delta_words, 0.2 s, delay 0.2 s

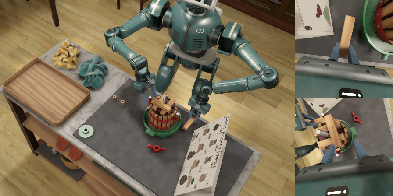R 66 1345 1010, 30 91 -29, -68 -1 -74, 55. L 307 1533 1021, -22 94 -27, -77 1 63, 24. Base. Camera 1594, 3 80 60, 100 -4 0

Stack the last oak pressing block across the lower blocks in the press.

R left 91 near 10 tipnear 1 cw 16 tipright 1 open 5 L left 2 up 70 away 1 cw 16 close 24 B500500500
